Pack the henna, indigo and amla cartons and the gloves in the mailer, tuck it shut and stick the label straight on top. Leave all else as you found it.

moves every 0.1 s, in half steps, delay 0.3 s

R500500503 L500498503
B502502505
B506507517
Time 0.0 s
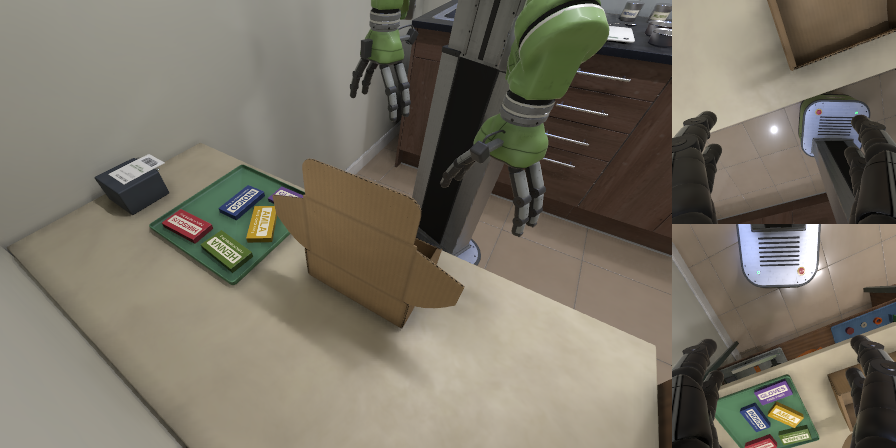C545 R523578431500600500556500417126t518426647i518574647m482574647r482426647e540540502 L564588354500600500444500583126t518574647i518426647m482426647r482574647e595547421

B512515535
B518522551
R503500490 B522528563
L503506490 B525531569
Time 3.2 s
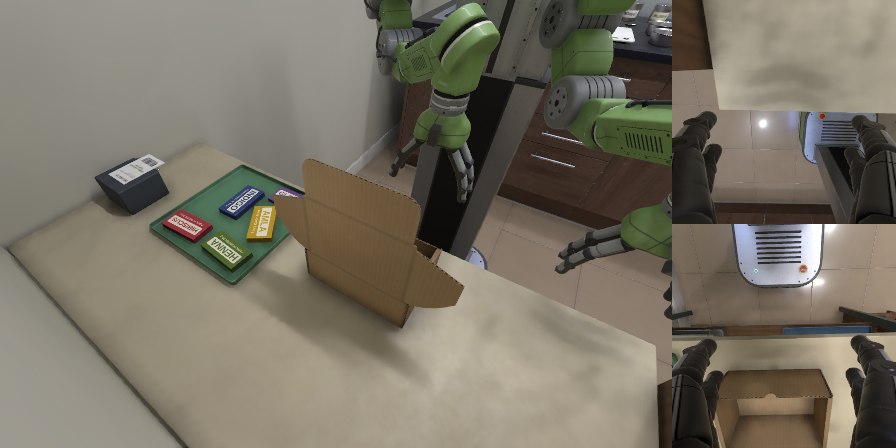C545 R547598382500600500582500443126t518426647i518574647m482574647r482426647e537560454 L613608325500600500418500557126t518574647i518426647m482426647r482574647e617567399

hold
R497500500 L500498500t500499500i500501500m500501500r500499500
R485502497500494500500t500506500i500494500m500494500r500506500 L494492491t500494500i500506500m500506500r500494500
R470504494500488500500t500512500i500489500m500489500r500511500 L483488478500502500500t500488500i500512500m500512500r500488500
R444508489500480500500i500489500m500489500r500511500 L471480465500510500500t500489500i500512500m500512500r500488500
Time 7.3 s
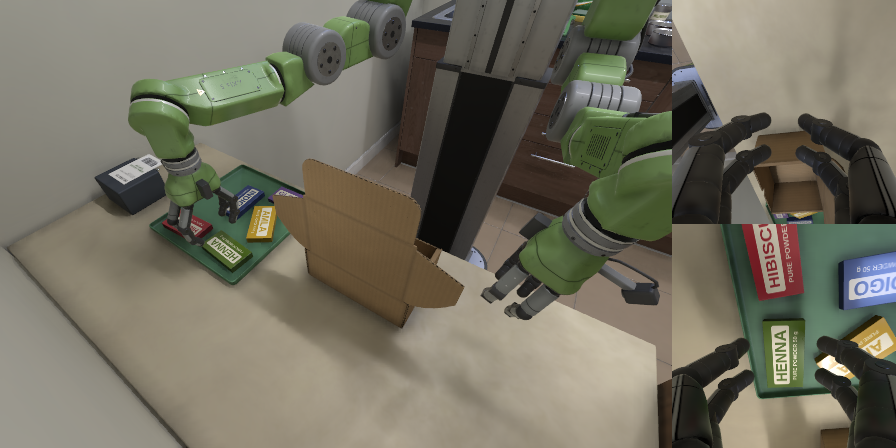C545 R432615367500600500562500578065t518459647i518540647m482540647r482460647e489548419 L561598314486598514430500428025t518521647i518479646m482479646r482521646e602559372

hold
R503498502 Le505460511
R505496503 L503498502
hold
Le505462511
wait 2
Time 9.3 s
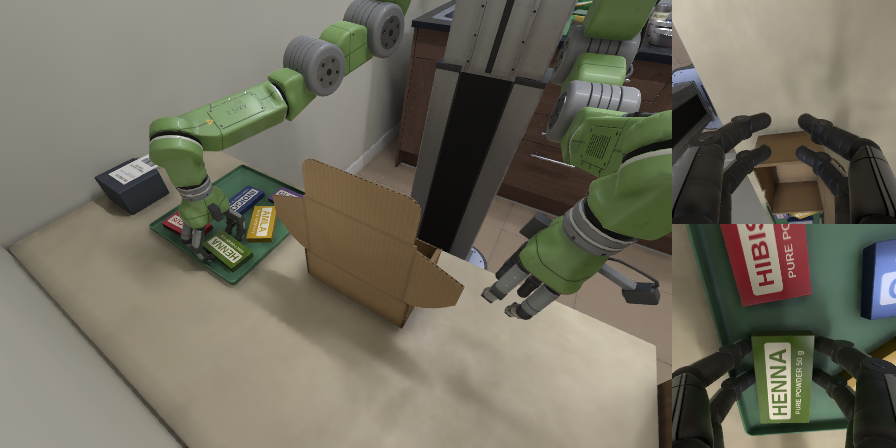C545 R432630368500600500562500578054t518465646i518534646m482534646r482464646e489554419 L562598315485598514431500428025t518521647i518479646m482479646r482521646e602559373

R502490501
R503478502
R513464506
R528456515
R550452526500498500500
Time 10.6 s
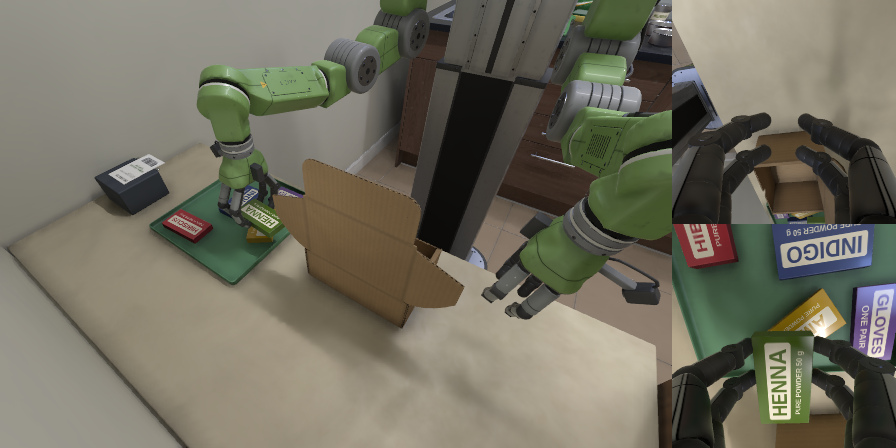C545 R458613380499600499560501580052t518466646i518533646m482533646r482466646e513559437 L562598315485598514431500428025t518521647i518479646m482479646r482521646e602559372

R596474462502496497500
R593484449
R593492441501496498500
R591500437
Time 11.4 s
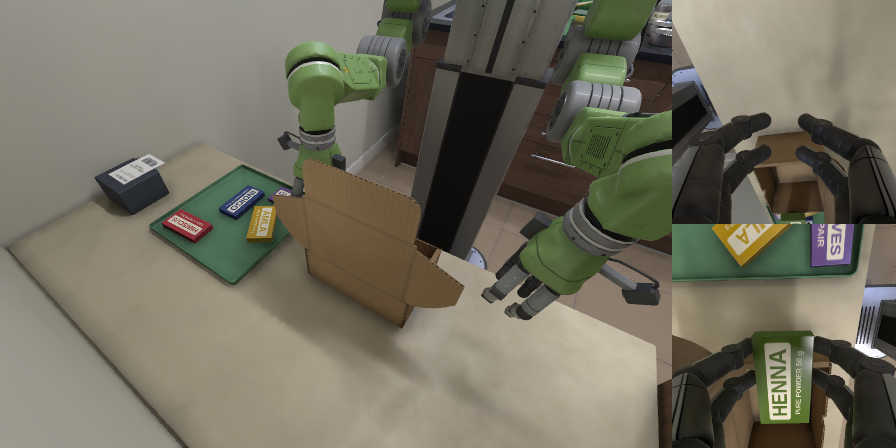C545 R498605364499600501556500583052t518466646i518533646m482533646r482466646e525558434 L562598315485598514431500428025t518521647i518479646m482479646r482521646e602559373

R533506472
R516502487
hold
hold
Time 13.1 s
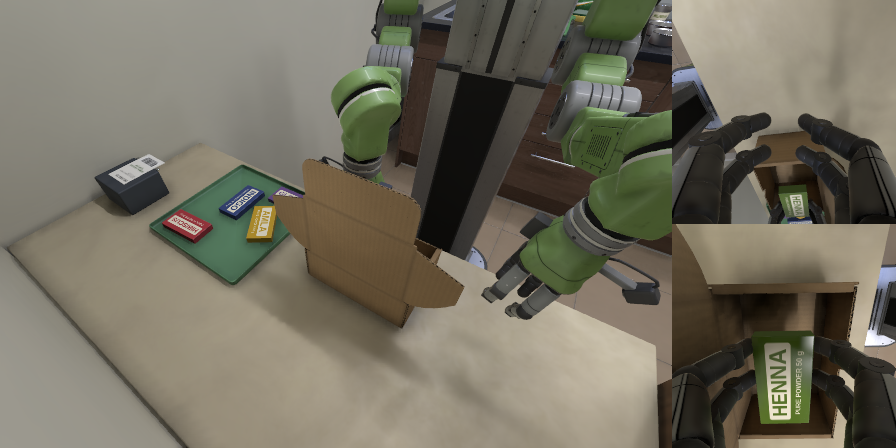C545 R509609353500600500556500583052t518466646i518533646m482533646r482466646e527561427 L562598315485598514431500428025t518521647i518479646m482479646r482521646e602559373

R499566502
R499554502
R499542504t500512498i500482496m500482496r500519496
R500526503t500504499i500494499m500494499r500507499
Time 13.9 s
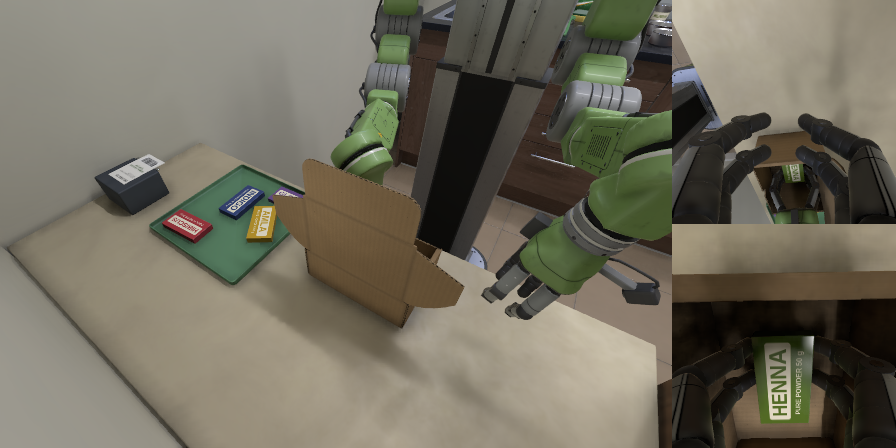C545 R509630353500600500556500583053t518465646i518534646m482534646r482465646e528569428 L562598315485598514431500428025t518521647i518479646m482479646r482521646e602559373

Rt500496500i500505500m500505500r500496500
Rt500496500m500505500
R499498502t500498500
R499488502
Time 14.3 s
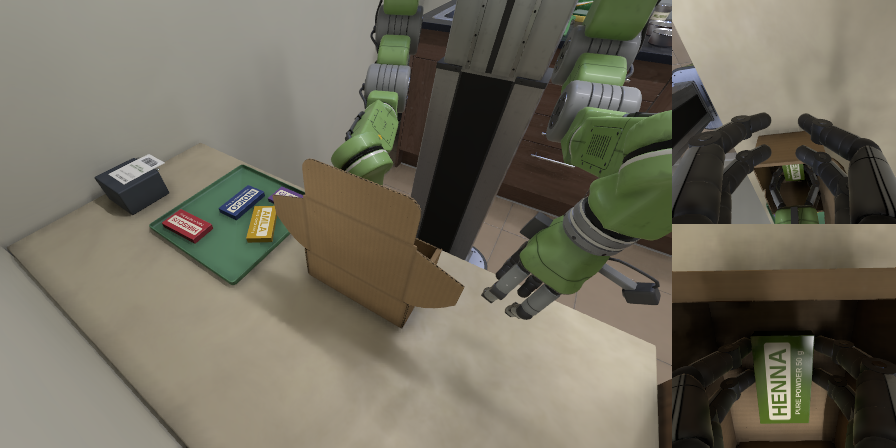C545 R509630353500600500556500583061t518461646i518538646m482538646r482461647e528570428 L562598315485598514431500428025t518521647i518479646m482479646r482521646e602559373

R500474503
R500454503
R500436503
R494422508
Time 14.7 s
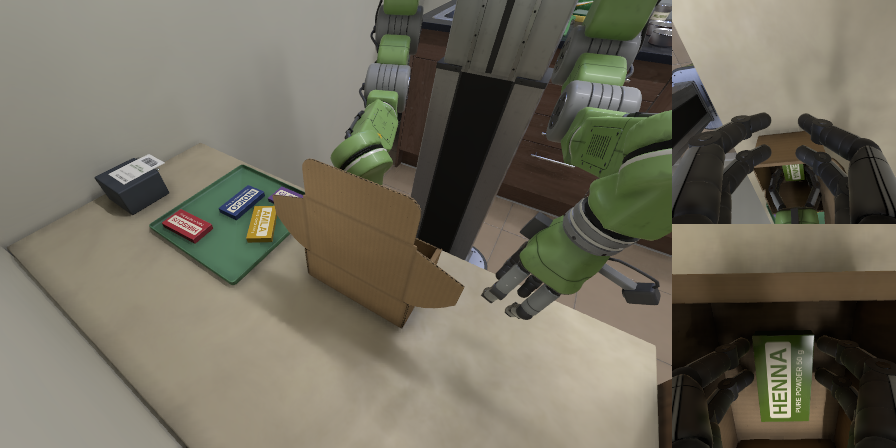C545 R509628354500600500556500583065t518460646i518540646m482540646r482460647e528569429 L562598315485598514431500428025t518521647i518479646m482479646r482521646e602559373

R488418516501502498500
R472426529501510498500
R454442544502518501500
R435464557502532501500e485478528 Le498502499
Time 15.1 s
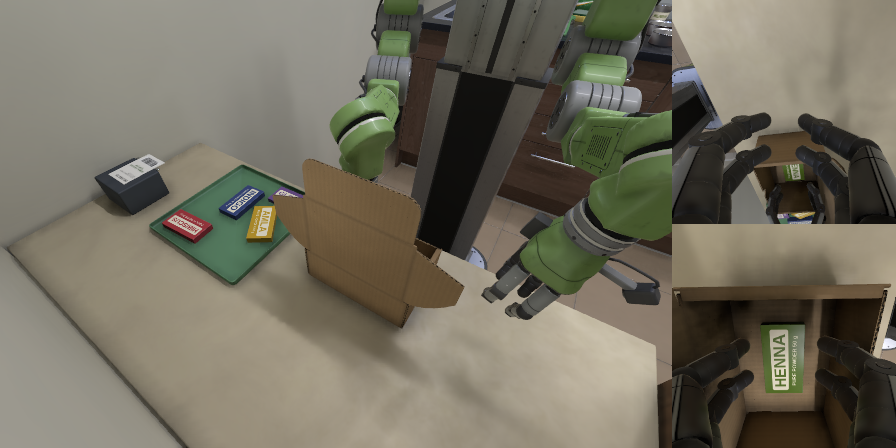C545 R508614355500600499556501583065t518460646i518540646m482540646r482459647e527564429 L562598315485598514431500428025t518521647i518479646m482479646r482521646e602559373

R423480563501542498500
R414494566501552498500
R411502567502556501500
R409508565502558501500
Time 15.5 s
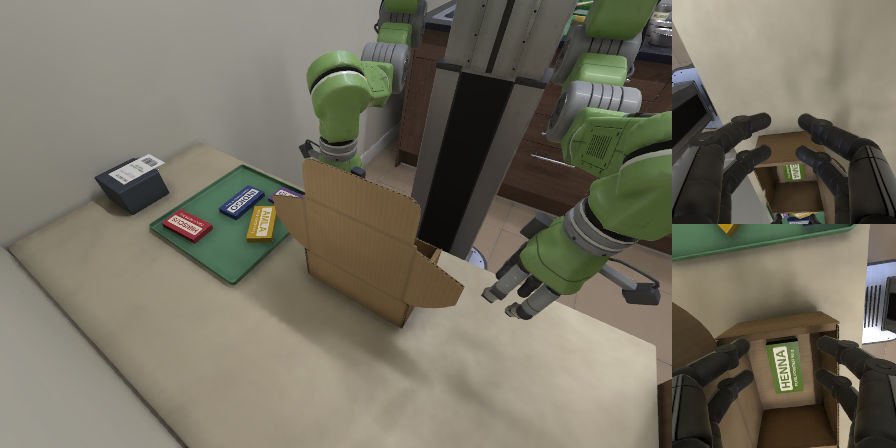C545 R496605365500600499572500570065t518460646i518540646m482540646r482459647e525560435 L562597315485598514431500428025t518521647i518479646m482479646r482521646e602559372

R410510564502558501500
R410514561502556501500
R409516558502556501500
R409518558502556501500
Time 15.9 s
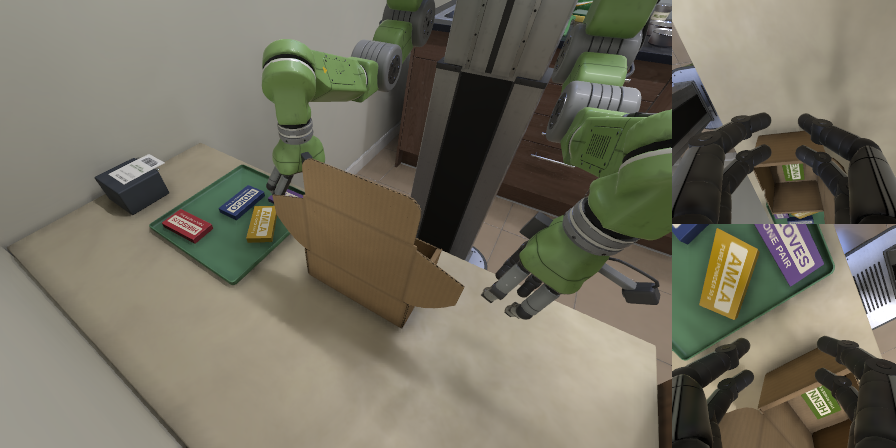C545 R477606378500600499593500536065t518460646i518540646m482540646r482459647e520562440 L562598315485598514431500428025t518521647i518479646m482479646r482521646e602559372

R409518558502556501500
R409518558500556503500
R411518559500558503500
R416516556500554503500
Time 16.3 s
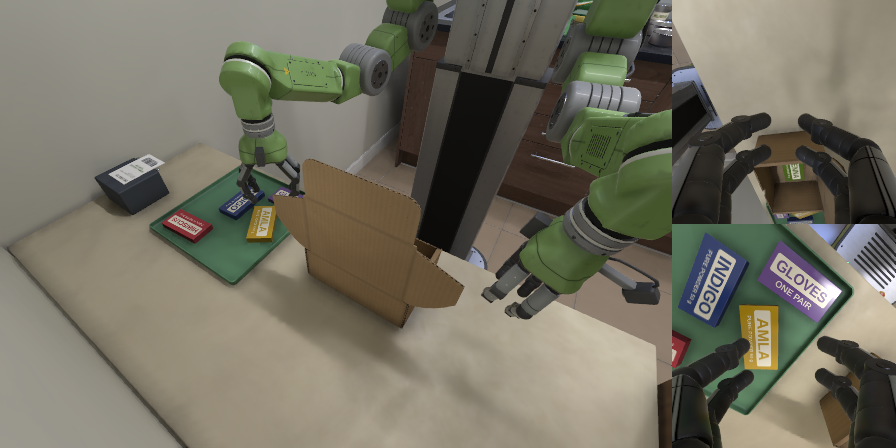C545 R456611391501600500600499491065t518460646i518540646m482540646r482459647e513564441 L562598315485598514431500428025t518521647i518479646m482479646r482521646e602559373

R425514550500548500500
R443510535499536502500
R463506525500524503500
R484502513500512503500
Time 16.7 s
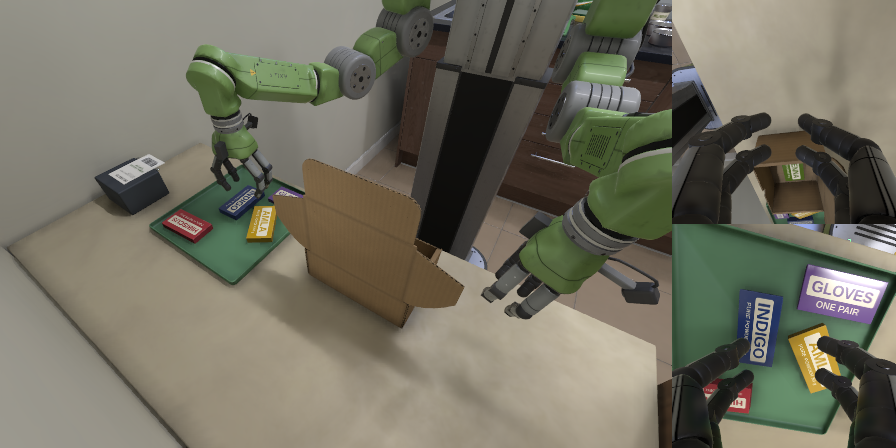C545 R441614401501600500591499459065t518460646i518540646m482540646r482459647e504566441 L562598315485598514431500428025t518521647i518479646m482479646r482521646e602559373

R495500507
hold
hold
hold
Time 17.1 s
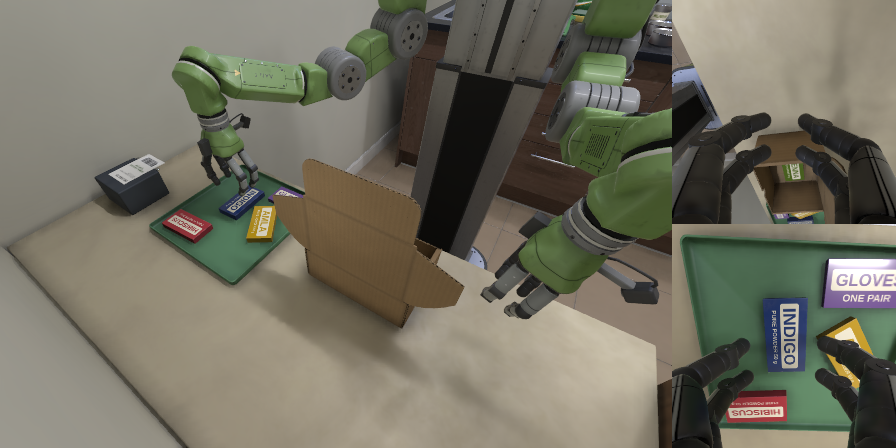C545 R435615404500600500586500449065t518460646i518540646m482540646r482459647e502566442 L562598315485598514431500428025t518521647i518479646m482479646r482521646e602559373

hold
R503498500
hold
R503498500
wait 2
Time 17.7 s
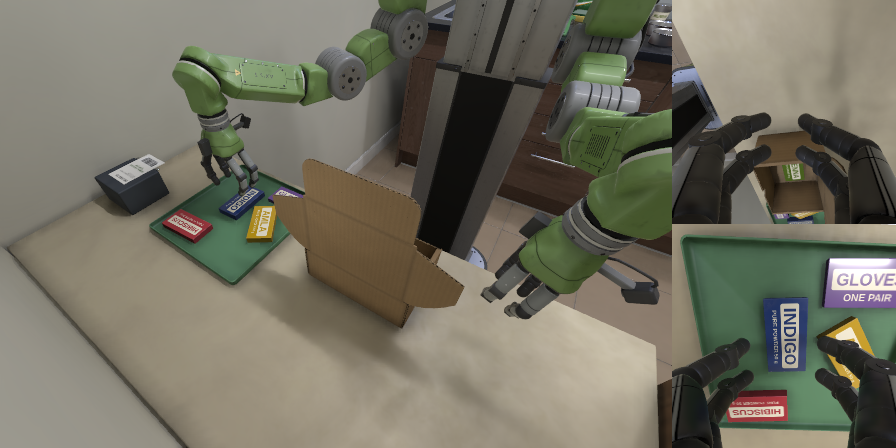C545 R436615404500600500586500449065t518460646i518540646m482540646r482459647e502566442 L562598315485598514431500428025t518521647i518479646m482479646r482521646e602559373

R502510501
R502524501
R502544501
R503554500
R503554500
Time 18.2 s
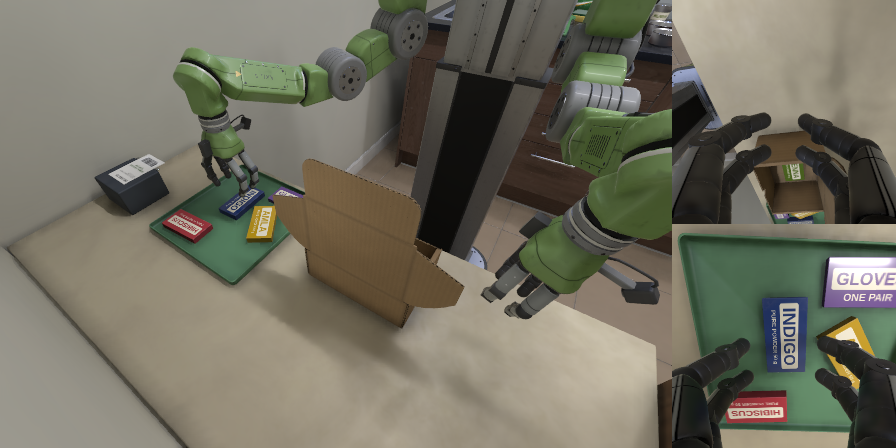C545 R436617404500600500586500449065t518460646i518540646m482540646r482459647e502567442 L562598315485598514431500428025t518521647i518479646m482479646r482521646e602559373

R502542501t500503500i500497500m500497500r500503500
R502526501t500508500i500492500m500492500r500508500
R502514501t500501500i500498500m500498500r500502500
R502506501t500505499i500492499m500492499r500508499
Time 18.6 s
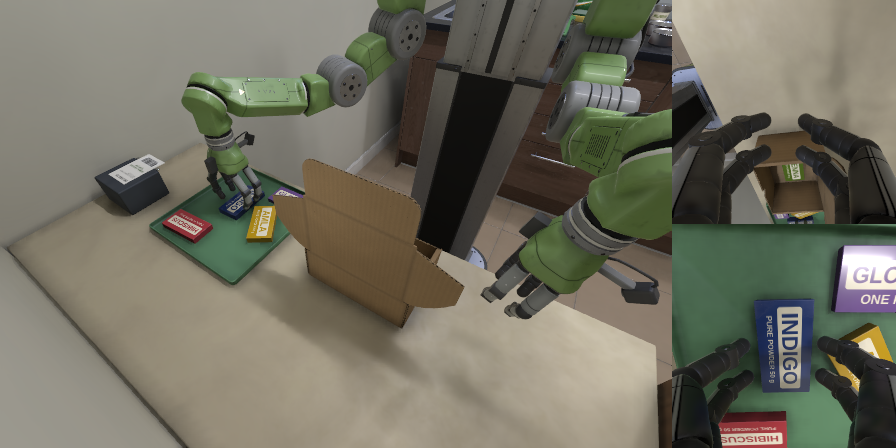C545 R436629404500600500586500449063t518461646i518539646m482539646r482460647e502571442 L562598315485598514431500428025t518521647i518479646m482479646r482521646e602559373

Rt500511498i500483497m500483497r500517497
Rt500519496i500473494m500473494r500526494
Rm500475494r500526494
R502496501
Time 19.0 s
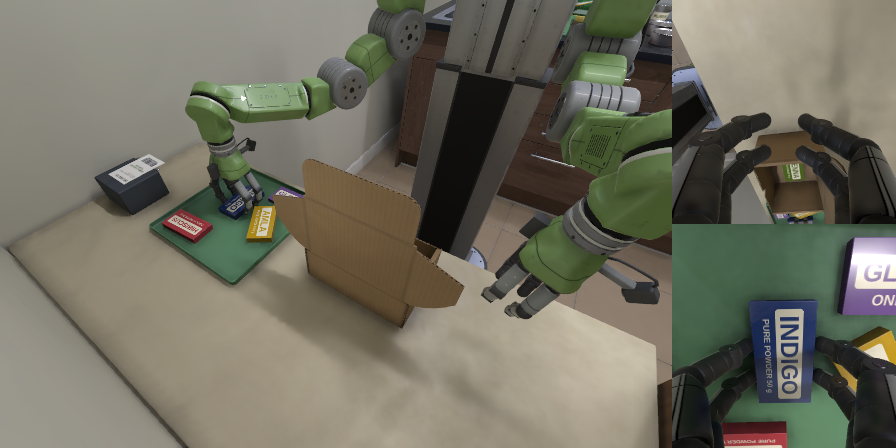C545 R436630404500600500586500449054t518465646i518535646m482535646r482465646e503572442 L562598315485598514431500428025t518521647i518479646m482479646r482521646e602559373

R502490501i500476494
R502480501
R511466495500494500500
R524456487500484500500
R543452474500470500500
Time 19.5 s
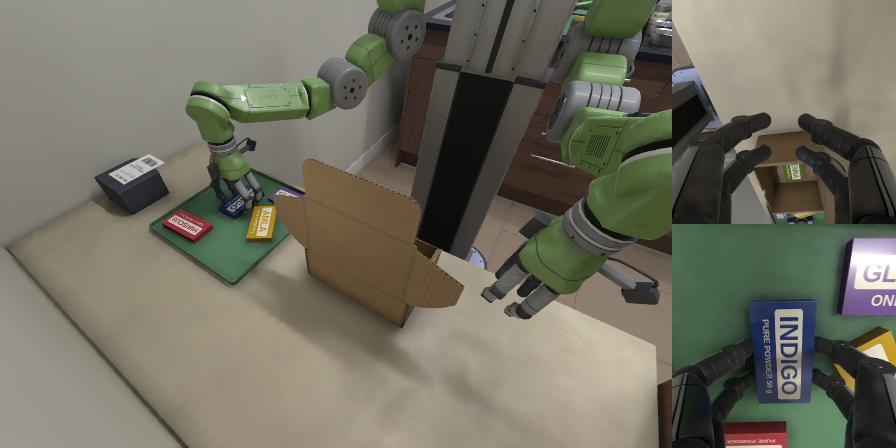C545 R436629404500600500586500449052t518466646i518534646m482533646r482466646e503571442 L562598315485598514431500428025t518521647i518479646m482479646r482521646e602559373

R562454465500460500500
R576456456501450498500
R584460452501444498500
R585462450501442498500
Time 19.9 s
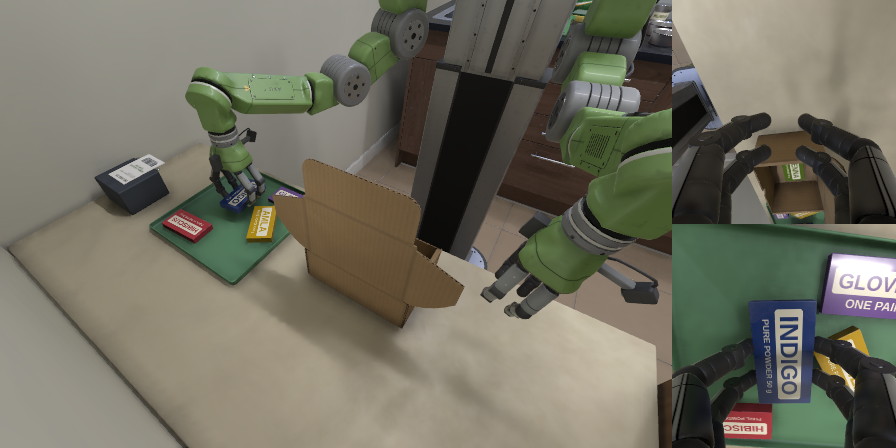C545 R443620399499600499594500466052t518466646i518534646m482533646r482466646e507569442 L562598315485598514431500428025t518521647i518479646m482479646r482521646e602559373

R588462449501442498500
R586462448501440498500
R586464448498440499500
R586468448498442499500
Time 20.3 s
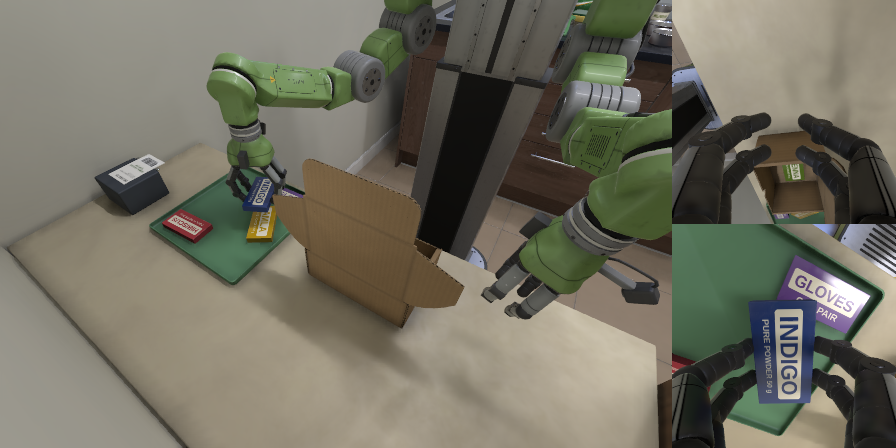C545 R458613390499600500600501500052t518466646i518534646m482533646r482466646e515566441 L562598315485598514431500428025t518521647i518479646m482479646r482521646e602559373

R587474447500442497500
R587484444501442498500
R588492442501442498500
R586496441500446497500
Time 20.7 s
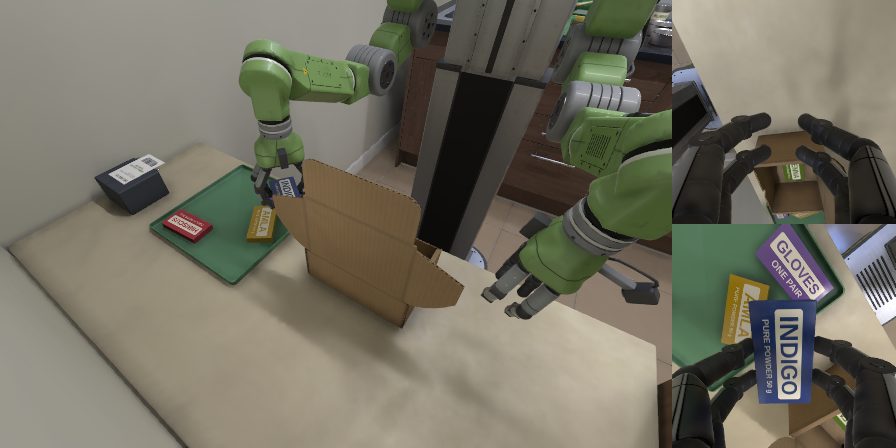C545 R476606379499600500591501540052t518466646i518534646m482533646r482466646e521562439 L562598315485598514431500428025t518521647i518479646m482479646r482521646e602559373

R585498440498452499500
R583504439498464499500
R581508438498474499500
R576508439
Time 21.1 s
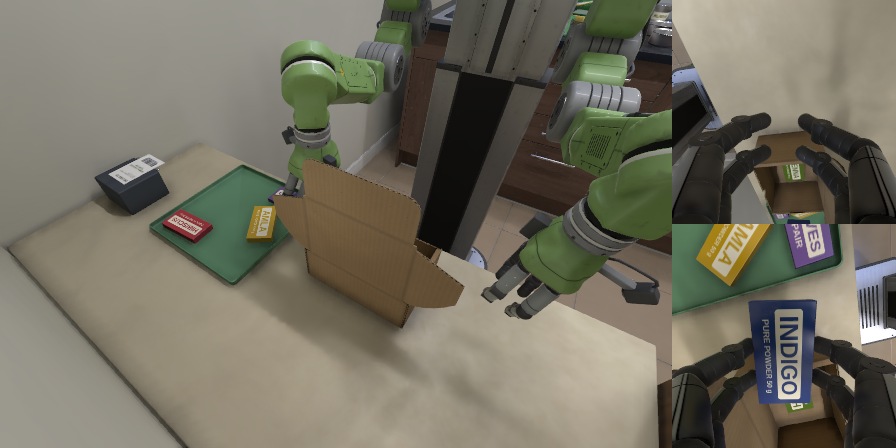C545 R493604367500600501568500573052t518466646i518534646m482533646r482466646e525560434 L562598315485598514431500428025t518521647i518479646m482479646r482521646e602559373

R568508446498496499500
R551508460
R533506474
R515502489
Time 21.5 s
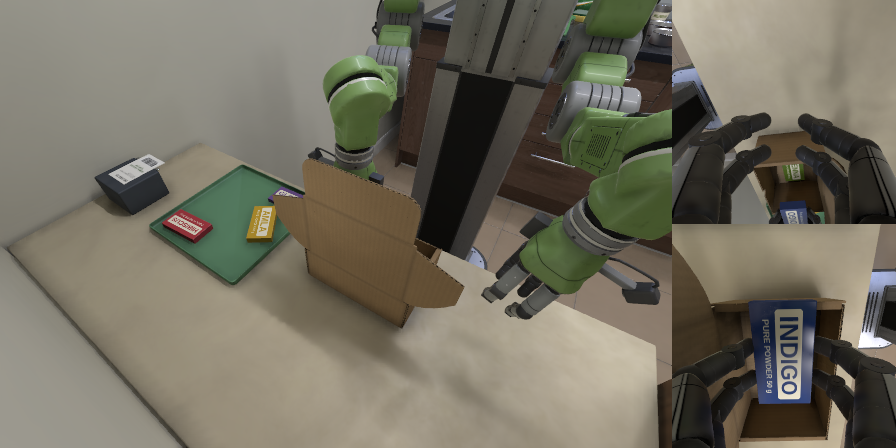C545 R510606354500600501556500583052t518466646i518534646m482533646r482466646e528561426 L562598315485598514431500428025t518521647i518479646m482479646r482521646e602559373

hold
hold
hold
hold
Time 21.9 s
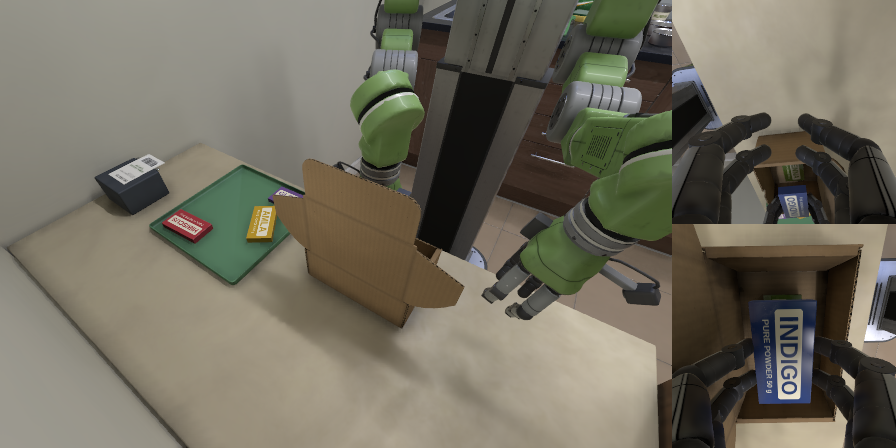C545 R516607349500600500556500583052t518466646i518534646m482533646r482466646e529561423 L562598315485598514431500428025t518521647i518479646m482479646r482521646e602559373

hold
R498498503
hold
hold
hold
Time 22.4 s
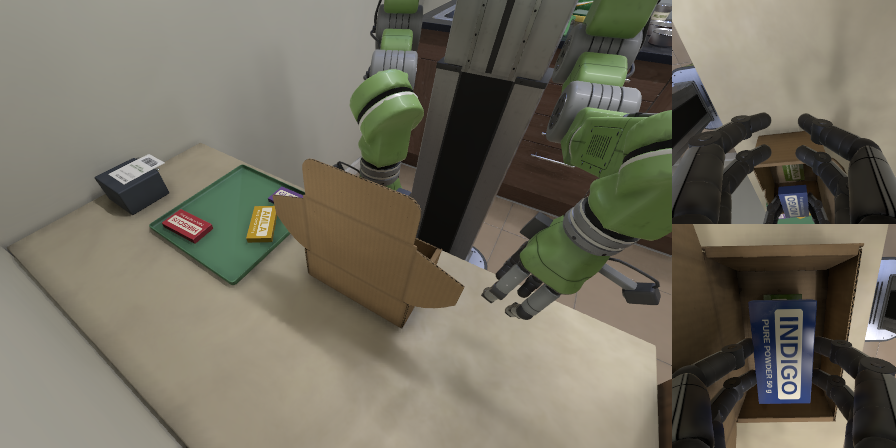C545 R515607349500600500556500583052t518466646i518534646m482533646r482466646e529561423 L562598315485598514431500428025t518521647i518479646m482479646r482521646e602559373

R500510503
R500522503
R500540503
R498552503
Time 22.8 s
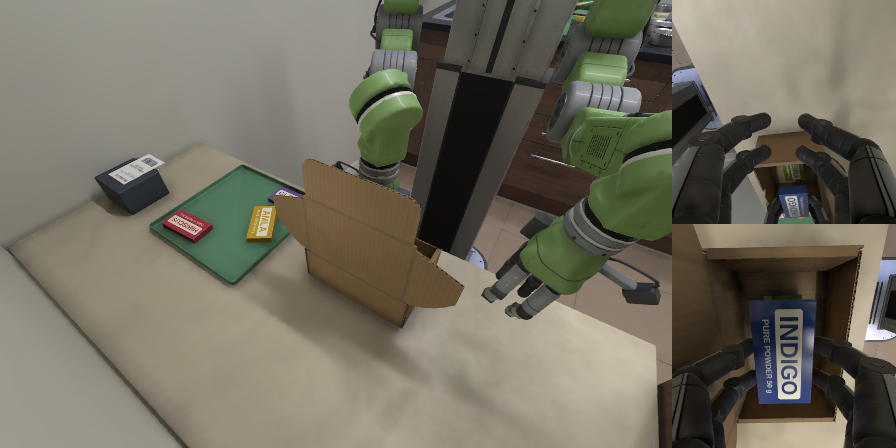C545 R515608349500600500556500583052t518466646i518534646m482533646r482466646e529561423 L562598315485598514431500428025t518521647i518479646m482479646r482521646e602559373

R498558503
R498554503
R500544503
R500534503t500512497i500482496m500482496r500519496
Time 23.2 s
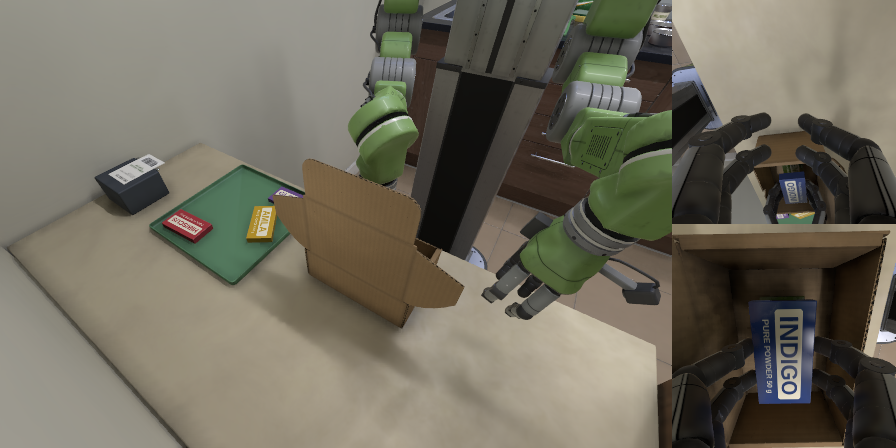C545 R515618349500600501556499583052t518466646i518534646m482533646r482466646e529566424 L562598315485598514431500428025t518521647i518479646m482479646r482521646e602559373

R500520503t500504499i500494499m500494499r500506499
R500510503t500499500i500501500m500501500r500499500
R500502503t500499500i500501500m500501500r500499500
Rt500498500i500501500m500501500r500499500
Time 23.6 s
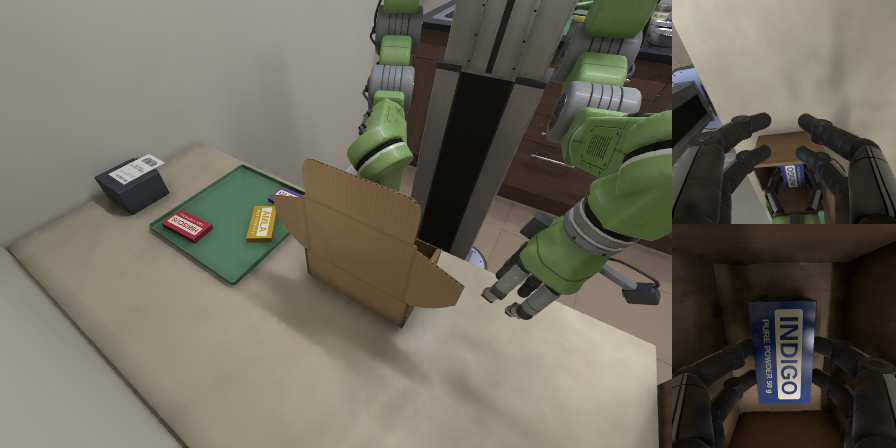C545 R515626349500600500556500583053t518465646i518534646m482534646r482465646e529569425 L562598315485598514431500428025t518521647i518479646m482479646r482521646e602559373

Rt500498500i500502500m500502500r500498500
Rt500496500i500504500m500505500r500496500
Rt500496500i500505500r500496500
Ri500503500
R499498502
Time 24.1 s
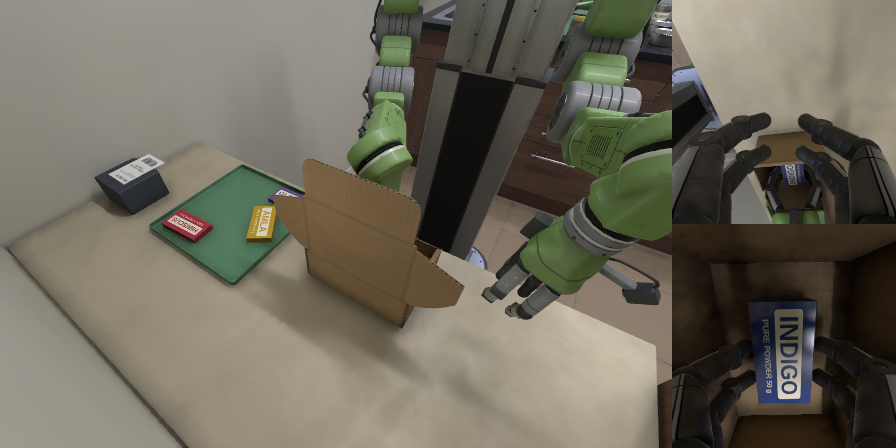C545 R515626349500600500556500583059t518462646i518537646m482537646r482462646e529569425 L562598315485598514431500428025t518521647i518479646m482479646r482521646e602559373

R499488502
R500474503
R499454504
R495438507
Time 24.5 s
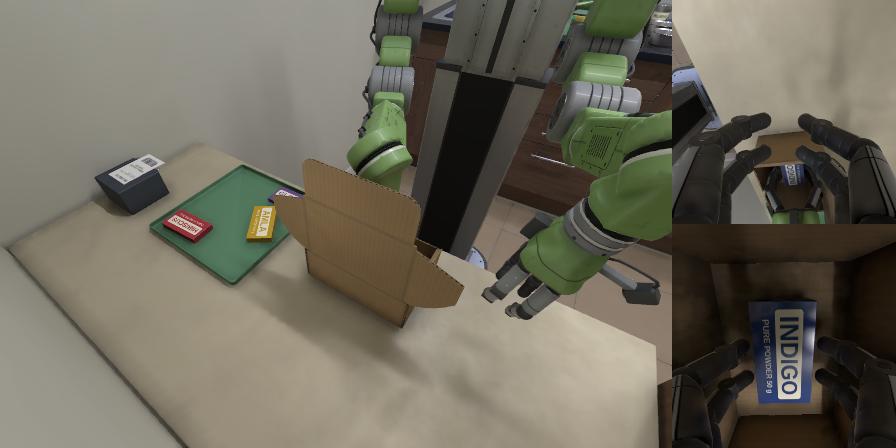C545 R515625349500600500556500583065t518459646i518540646m482540646r482460646e529569425 L562598315485598514431500428025t518521647i518479646m482479646r482521646e602559373

R481428516
R466432530
R448444546500506500500
R431460559502514501500
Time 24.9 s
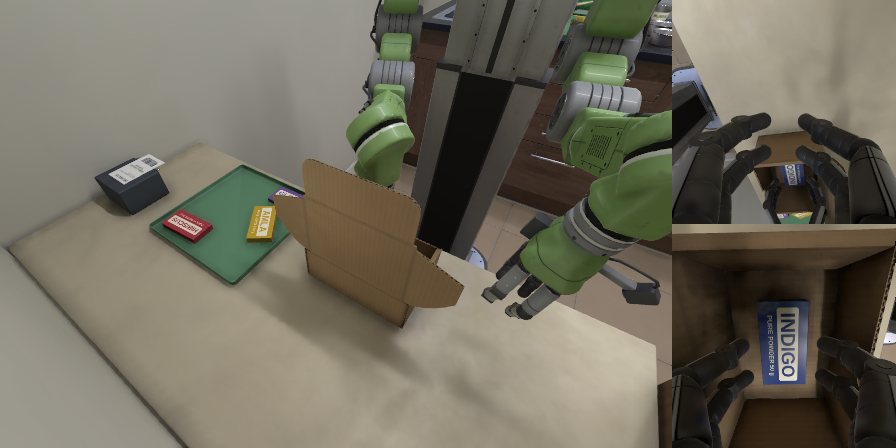C545 R513614351500600500556500583065t518459646i518540646m482540646r482459646e529565425 L562598315485598514431500428025t518521647i518479646m482479646r482521646e602559373

R419476565503526500500
R415488567503538500500
R411496567502546501500
R409502565502548501500
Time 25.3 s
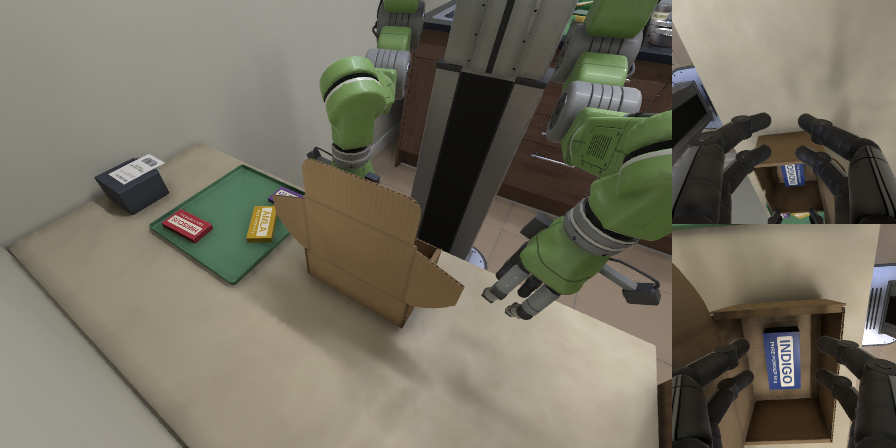C545 R498605363500600499566500575065t518459646i518540646m482540646r482459646e526562432 L562598315485598514431500428025t518521647i518479646m482479646r482521646e602559373

R407506559502550501500
R406512553502552501500
R401520545502552501500
R403526539500550500500
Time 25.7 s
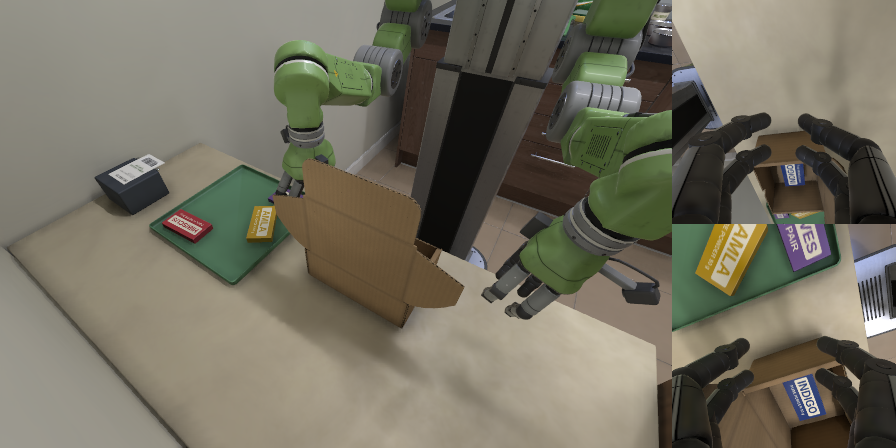C545 R482605374500600500585500552065t518459646i518540646m482540646r482459646e521563437 L562598315485598514431500428025t518521647i518479646m482479646r482521646e602559372

R410532534500546500500
R421532528500542503500
R441526521500532503500
R462516515500520503500
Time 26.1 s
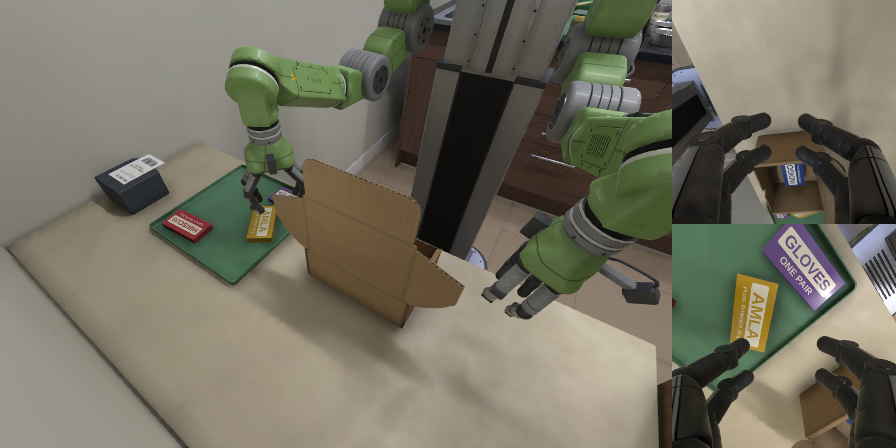C545 R463611382501600500598499519065t518459646i518540646m482540646r482459646e513566437 L562598315485598514431500428025t518521647i518479646m482479646r482521646e602559373

R483508507499510502500
hold
hold
hold
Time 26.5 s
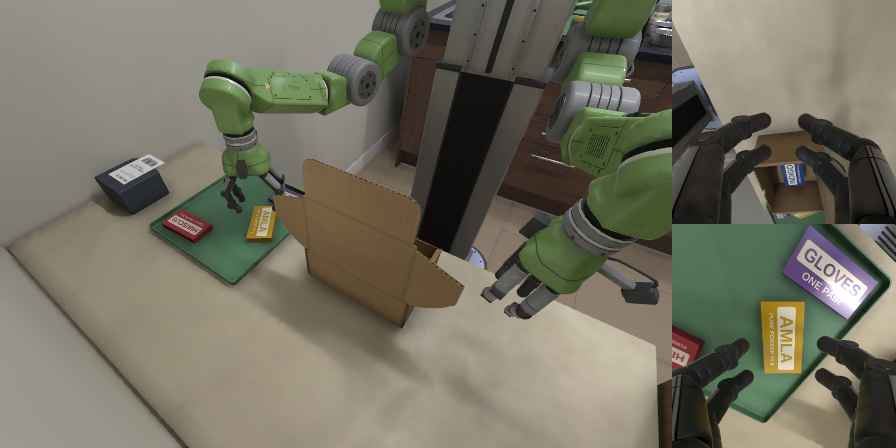C545 R453615385501600500600499502065t518459646i518540646m482540646r482459646e509568436 L562598315485598514431500428025t518521647i518479646m482479646r482521646e602559373

hold
hold
R502498501
hold
hold
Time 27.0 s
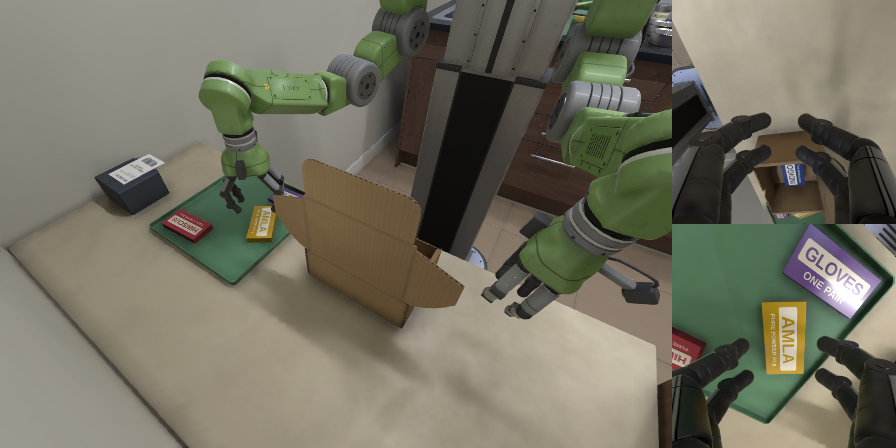C545 R453615385500600500600500502065t518459646i518540646m482540646r482459646e509568436 L562598315485598514431500428025t518521647i518479646m482479646r482521646e602559373

R502510501
R502526501
R502544501500502500500
R502554501
R502554501
R502542501t500503500i500497500m500497500r500503500
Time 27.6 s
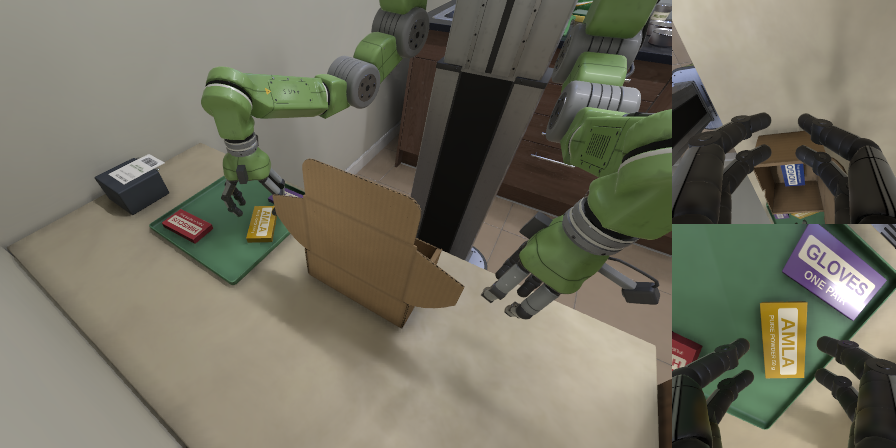C545 R453620385500600500600500502065t518459646i518540646m482540646r482459646e509570436 L562598315485598514431500428025t518521647i518479646m482479646r482521646e602559373

R502526501t500509500i500491500m500491500r500508500
R502516504t500501500i500498500m500498500r500502500
Rt500506499i500491499m500491499r500509499
Rt500510498i500484497m500484497r500516497
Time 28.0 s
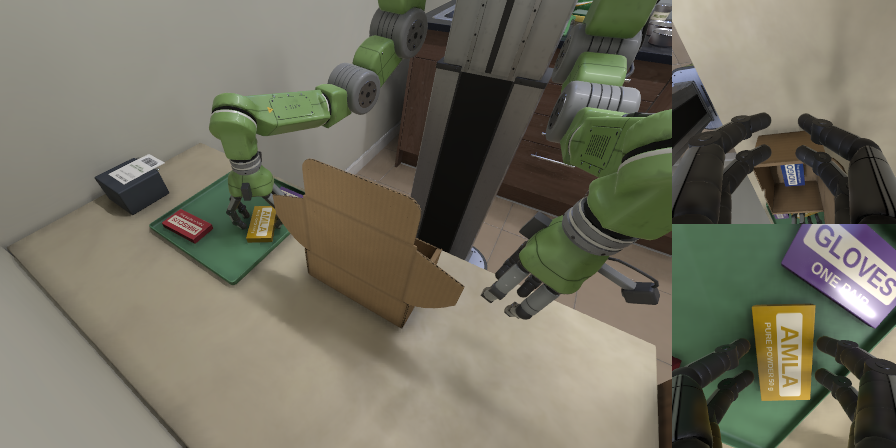C545 R453629384501600500600499501060t518462646i518538646m482538646r482462646e510573437 L562598315485598514431500428025t518521647i518479646m482479646r482521646e602559373

Rt500518497i500474494m500474494r500526494
Rt500517497
R500496500
R502490501r500524494
R503478500
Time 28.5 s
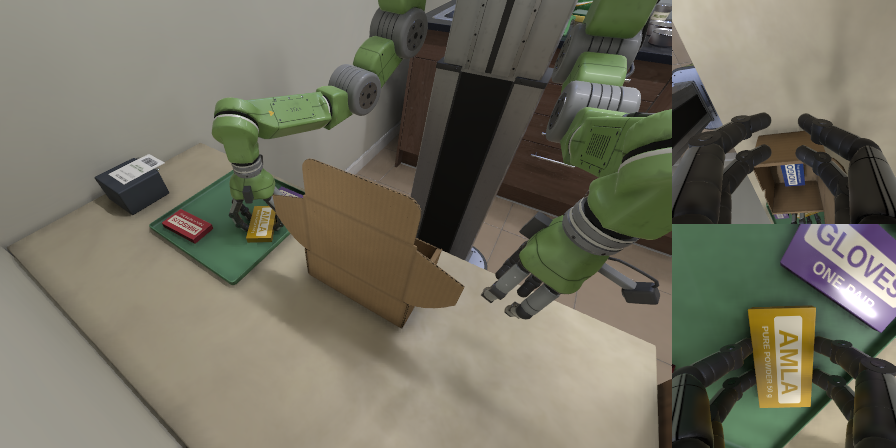C545 R453630385500600500600500501052t518466646i518533646m482533646r482466646e510574437 L562598315485598514431500428025t518521647i518479646m482479646r482521646e602559373

R510462500500494500500
R518444498500488500500
R535434496500476500500
R551428494500466500500
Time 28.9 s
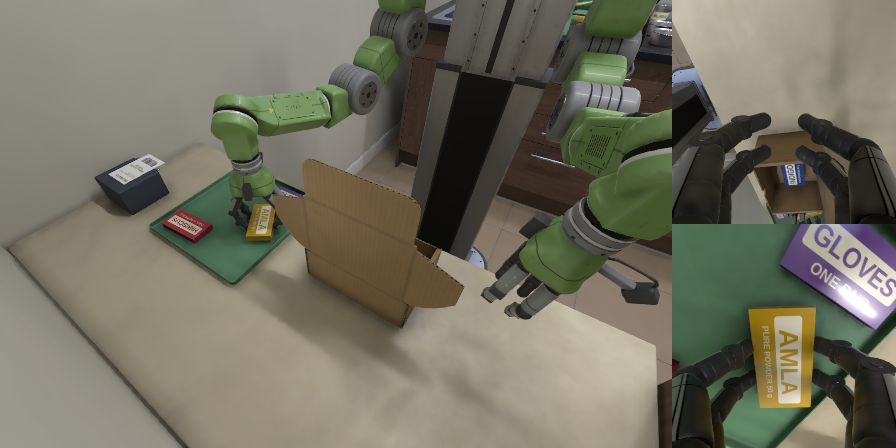C545 R454626385500600500600500503052t518466646i518533646m482533646r482466646e510573437 L562598315485598514431500428025t518521647i518479646m482479646r482521646e602559373

R567432489503456500500
R579438482503452500500
R589454472501450498500
R592466465501448498500
